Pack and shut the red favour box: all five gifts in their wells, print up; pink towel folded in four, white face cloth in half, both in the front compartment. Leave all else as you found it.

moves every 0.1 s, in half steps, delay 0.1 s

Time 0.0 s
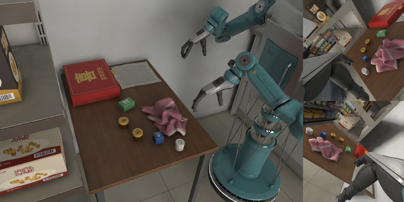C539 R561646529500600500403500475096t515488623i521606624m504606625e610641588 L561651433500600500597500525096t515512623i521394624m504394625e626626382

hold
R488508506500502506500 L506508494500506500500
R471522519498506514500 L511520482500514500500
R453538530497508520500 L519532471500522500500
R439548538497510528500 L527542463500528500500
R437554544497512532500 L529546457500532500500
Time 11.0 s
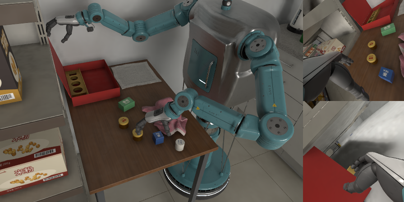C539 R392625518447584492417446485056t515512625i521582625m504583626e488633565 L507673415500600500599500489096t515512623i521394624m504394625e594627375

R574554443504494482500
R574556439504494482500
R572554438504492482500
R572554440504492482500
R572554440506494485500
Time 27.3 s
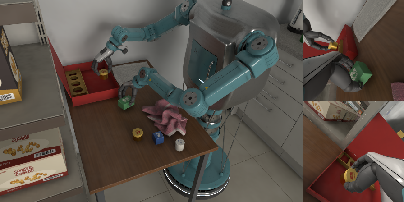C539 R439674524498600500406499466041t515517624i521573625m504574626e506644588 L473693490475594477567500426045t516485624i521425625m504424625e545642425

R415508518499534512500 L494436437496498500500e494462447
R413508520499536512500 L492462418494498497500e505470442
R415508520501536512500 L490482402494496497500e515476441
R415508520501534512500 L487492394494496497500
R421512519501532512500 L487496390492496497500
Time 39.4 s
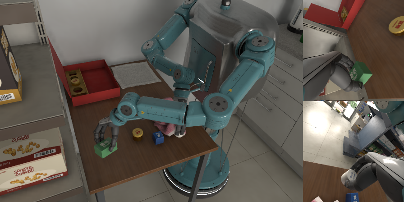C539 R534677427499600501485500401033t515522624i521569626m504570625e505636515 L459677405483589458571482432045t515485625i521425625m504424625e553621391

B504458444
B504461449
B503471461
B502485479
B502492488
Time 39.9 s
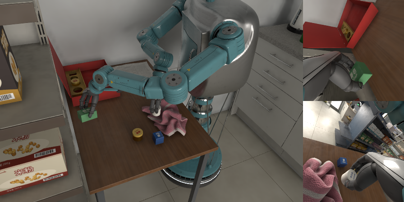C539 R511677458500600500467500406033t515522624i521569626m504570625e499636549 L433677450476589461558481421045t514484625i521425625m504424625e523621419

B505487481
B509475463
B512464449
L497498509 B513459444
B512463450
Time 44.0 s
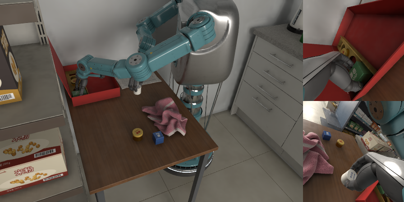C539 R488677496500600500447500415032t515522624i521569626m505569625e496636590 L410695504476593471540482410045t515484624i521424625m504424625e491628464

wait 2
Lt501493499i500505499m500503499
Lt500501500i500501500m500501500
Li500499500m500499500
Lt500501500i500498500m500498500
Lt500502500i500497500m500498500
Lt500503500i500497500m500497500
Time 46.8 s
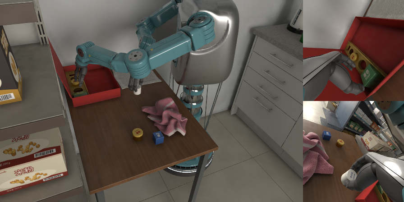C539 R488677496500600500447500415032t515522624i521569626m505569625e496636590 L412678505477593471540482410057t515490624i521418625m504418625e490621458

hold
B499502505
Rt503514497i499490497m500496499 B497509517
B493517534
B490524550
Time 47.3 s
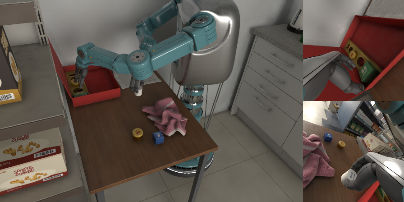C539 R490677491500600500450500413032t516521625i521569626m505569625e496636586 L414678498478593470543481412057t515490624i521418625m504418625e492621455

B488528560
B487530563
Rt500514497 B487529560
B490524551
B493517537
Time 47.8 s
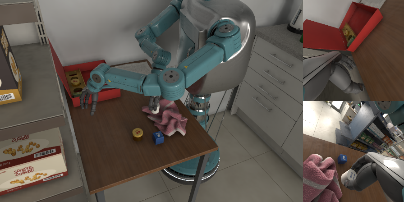C539 R513677458500600500471500404032t517521625i521569625m504569625e496636554 L437678448485593466562482423057t515490624i521418625m504418625e521621425

L498500504 B496509519
B499504510
B500508517
B499518535
B498527551
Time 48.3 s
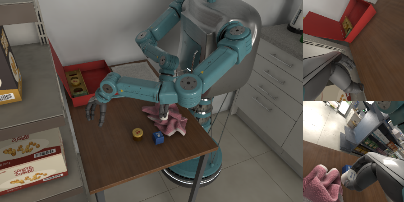C539 R521677448500600500480500402032t516521625i521569625m504569625e498636541 L447678432488593464568481429057t515489624i521418625m504418625e535621414

B497532560
B497533562
B497530559
B497525549
L500500502 B498518535
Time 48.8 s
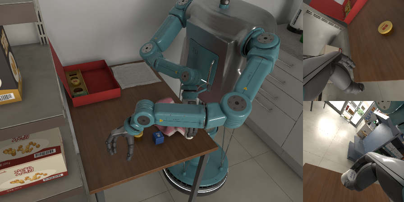C539 R549677421500600500502500400032t516521625i521569625m504569625e504636507 L480678387496593463582482446057t515490624i521418625m504418625e567621392

Rt499514497 B499509517
hold
hold
hold
hold
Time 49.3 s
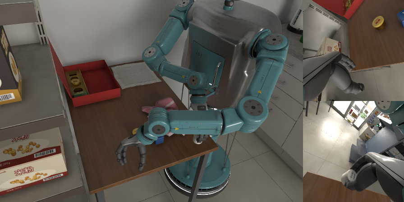C539 R554677417500600500506500400032t515522624i521569625m504569625e507636497 L487678380498593463584482449057t515489624i521418625m504418625e578621387

hold
hold
R478500518500508500500
R455500538499518502500
R433500555499524502500e451504550
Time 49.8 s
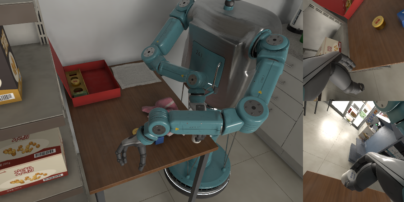C539 R552677419499600500502500400032t515522624i521569625m504569625e506636499 L488678380498593463584482450057t515490624i521418625m504418625e578621387

R424500562499528502500e444500558
R417500566499532504500e448502567
R416500568499532504500t502514497e455506572
R415500570499532504500e458506573
R417500571499532502500e464504575
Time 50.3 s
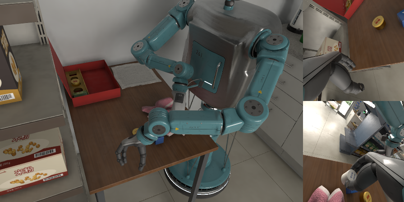C539 R531677436497600498476498403032t515521624i521569625m504569625e493638515 L488678380498593463584482450057t515489624i521418625m504418625e578621387

R416500568499532502500e468500576
R416500568499532504500e472498575
R416500568499532504500e476496576
R416500568499532504500e481492576
R416500568499532504500e484488577
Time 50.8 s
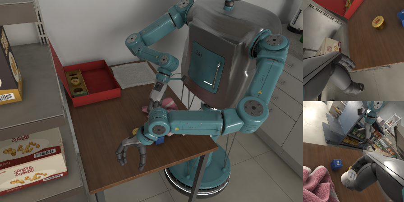C539 R508677454494600498448495414032t515521624i521569625m504569625e485638536 L487678380498593463584482450057t515489624i521418625m504418625e578621387

R416500568499532504500e487486576
R416500568499532502500
R418500569499532502500
R416500568499532504500
R416500568499532504500
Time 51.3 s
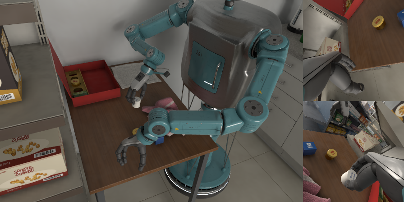C539 R486677472492600499426493433032t515521624i521569625m504569625e482635556 L487678380498593463584482450057t515489624i521418625m504418625e578621387

R416500568499532504500e500474561
R416500568499532502500e501470557
R416498568499532504500e504472554
R416500568499532504500e506476548
R416500568499532504500
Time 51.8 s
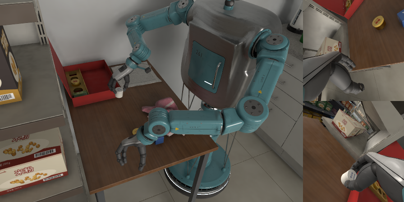C539 R463677490489599500410490458032t515521624i521569625m504569625e482628573 L487678380498593463584482450057t515489624i521418625m504418625e578621387

R416500568499532504500
R416500568499532504500
R418500569499532502500
R416498568499532502500
R416500568499532504500e501482517
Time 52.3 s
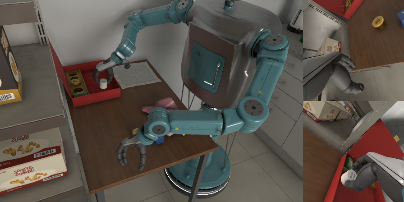C539 R441677508487599503402488486032t515521624i521569625m504569625e484623582 L488678380498593463584482450057t515489624i521418625m504418625e578621387

R416500568499530504500
R416498568499532504500
R416498568499532504500
R416500568499532504500
R417500566499532504500
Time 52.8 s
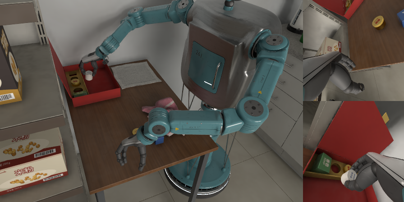C539 R418677526486599505402485515032t515521624i521569625m504569625e484620584 L488678380498593463584482450057t515489624i521418625m504418625e578621387

R418500567499532504500
R422504562499528504500e489500476
R426510555499526504500e485502466
R443524537499520504500
R461540519499512502500
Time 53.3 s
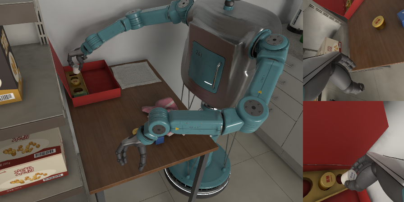C539 R397679543485599508410483540032t515521624i521569625m504569625e481621578 L488678380498593463584482450057t515489624i521418625m504418625e578621387

R475544505
R486540498
R493524496
hold
hold
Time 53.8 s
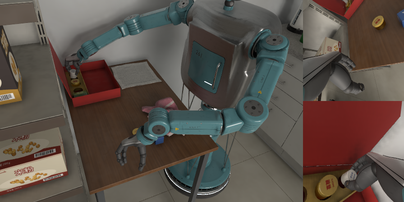C539 R392688544485599508411483543032t515521624i521569625m504569625e480625570 L487678380498593463584482450057t515489624i521418625m504418625e578621387

hold
R502510501
R504520501
R503520499500502500500
R503512499
R503508497
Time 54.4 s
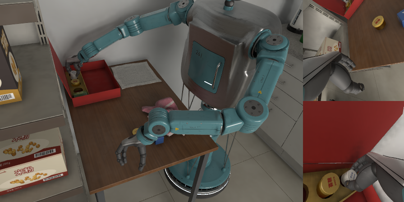C539 R393690544485599508412483544032t515521624i521569625m504569625e480627569 L487678380498593463584482450057t515489624i521418625m504418625e578621387

R504506499m500495498
R503506499
R500508500
R498510499
R498512499
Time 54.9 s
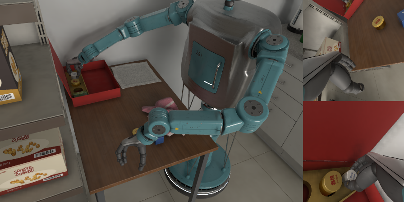C539 R393692543485599508412483544032t516521624i521568625m504569625e481628569 L488678380498593463584482450057t515489624i521418625m504418625e578621387

R500508500
hold
hold
hold
R498498499t500507499i500495499m500498499
R497498501t501500500i500499500m500499500
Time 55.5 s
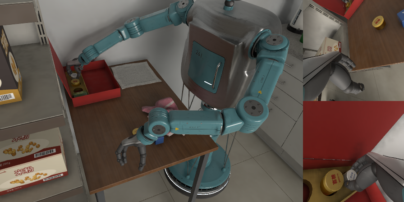C539 R393694543485599508412483544032t516521624i521568625m504569625e481628568 L488678380498593463584482450057t515489624i521418625m504418625e578621387

R497496501t500499500i500501500m500501500
R497494501t500499500i500502500m500502500
R496484501t500499500i500503500m500503500
R497472501t500498500i500503500m500503500
R501456498500498500500t500493500i500509500m500509500
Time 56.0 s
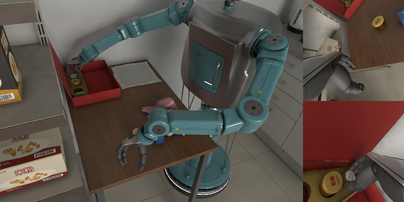C539 R392692544485599508412483544037t516519625i521571625m504571625e480628568 L488678380498593463584482450057t515489624i521418625m504418625e578621387

R509448492500496500500t500488500i500514500m500514501
R522454476501492498500t500489500i500514500m500513501
R539468456501486498500m500509500e502482526
R558482436501480496500
R570494423499476496500i500501500
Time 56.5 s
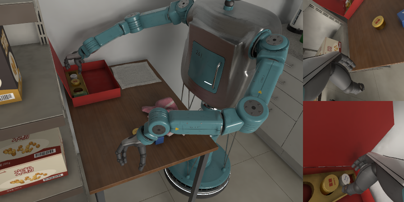C539 R397681539485599507409483538064t516507625i521587626m504586626e480623574 L488678380498593463584482450057t515489624i521418625m504418625e578621387

R576500417500472494500
R574500416500472494500
R574500416500472494500
R574500416499474496500e498504487
R576500417499474496500e495504482
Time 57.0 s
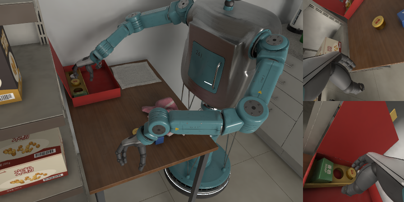C539 R416680517487599504402487515067t516506625i521588626m504588625e482625576 L488678380498593463584482450057t515489624i521418625m504418625e578621387

R574498416499472496500
R574498416502472494500
R574498416502474494500
R574500416500474494500
R576500417500472494500e495512456
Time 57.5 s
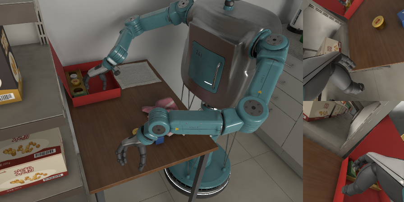C539 R436680495490600502401491491067t516506625i521588626m504588625e481628569 L488678380498593463584482450057t515489624i521418625m504418625e578621387

R576500417499472496500e494510452
R574498416499472496500e496512446
R575498414499474496500e499516441
R574498416500474494500e503514438
R574500416500472494500e504512434
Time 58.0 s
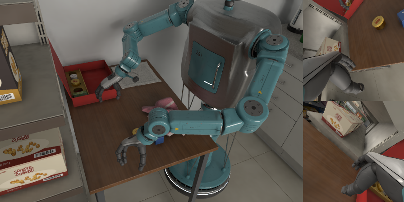C539 R457680473494600500406495467067t516506625i521588626m504588625e480631555 L488678380498593463584482450057t515489624i521418625m504418625e578621387

R574500416499472496500e506510433
R574500416499474496500
R574500416499474496500
R573512420501478496500
R567522425501482498500
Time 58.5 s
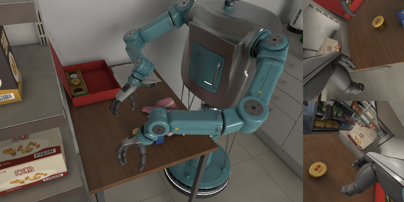C539 R477680451499600500417499445067t516506625i521588626m504588625e482635537 L488678380498593463584482450057t515489624i521418625m504418625e578621387

R557532438e527514441
R544534453498496499500
R523522474
R509508492
hold
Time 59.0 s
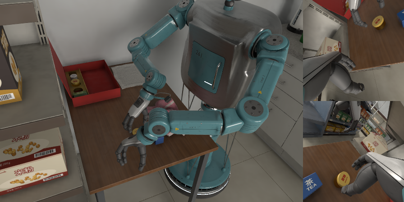C539 R490687436500600500422500438067t516506625i521588626m504588625e489638523 L488678380498593463584482450057t515489624i521418625m504418625e578621387

hold
hold
hold
R500514500t500502500i500498500m500497500
R501528498i500499500m500499500
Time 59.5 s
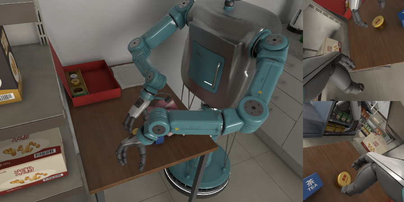C539 R490687436500600499422499438067t516506625i521588626m504588625e489638523 L488678380498593463584482450057t515489624i521418625m504418625e578621387

R503536497503500499500t500506500i500496500m500498500
R503536497t499500500i500501500
R503532499t500504500i500497500m500497500
R500524500t500499500i500499500m500499500
R500514500i500499500
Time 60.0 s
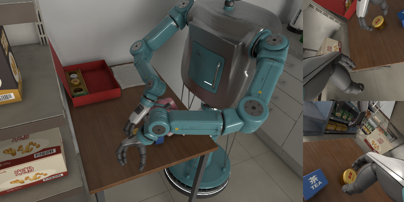C539 R491695436500600501422501438060t515510625i521585626m504584625e491642523 L488678380498593463584482450057t515489624i521418625m504418625e578621387

R500506500
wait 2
Rt500504500i500496500m500495500
hold
Ri500496500m500495500
Rt500504500i500495500m500495500
